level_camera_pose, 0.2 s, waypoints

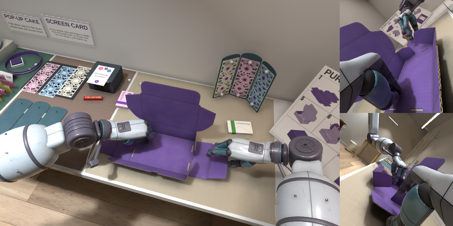R 187 697 377, -45 86 25, -84 -50 21, 35, tips 21 20 153, 22 96 155, 8 54 93. L -65 723 468, 32 89 31, -89 40 -22, 0, tips 15 -52 150, 26 -69 156, 9 -56 78. Base. Camera 745, 2 77 63, 100 -3 0
R547674344455586525416450521035t500500500i500500500m500500500 L484681367532589531411540478000t500500500i500500500m500500500 B500500500

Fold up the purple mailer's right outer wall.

R547673345458586530417451526034i500499499 L484685368532590530411539478000t508489497i502518493
